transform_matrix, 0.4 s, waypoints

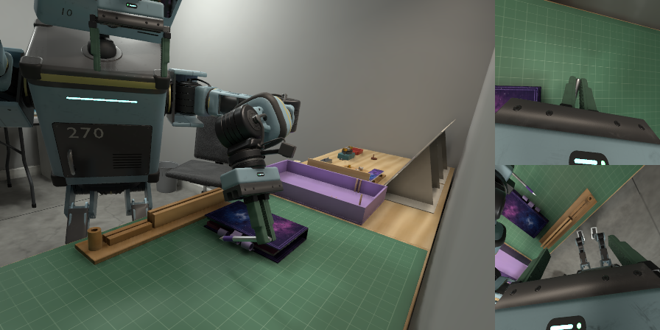R 427 65 358, 0 0 -100, 0 -100 0, 110. L 666 275 98, 55 11 -83, 36 -93 11, 9. Base. Camera 1075 44 359, -88 39 -28, 38 92 10
right matrix: 1.000 0.001 0.002 0.427 0.001 -1.000 0.000 0.065 0.002 0.000 -1.000 0.358; gripper: 0.110
left matrix: 0.752 0.362 0.551 0.666 0.362 -0.925 0.114 0.275 0.551 0.114 -0.827 0.098; gripper: 0.009
base: 0.000 0.000 0.000

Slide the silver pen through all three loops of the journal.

right matrix: 1.000 0.001 0.001 0.427 0.001 -1.000 0.000 0.065 0.001 0.000 -1.000 0.358
left matrix: 0.837 0.522 0.164 0.701 0.512 -0.853 0.102 0.360 0.193 -0.001 -0.981 0.057; gripper: 0.000
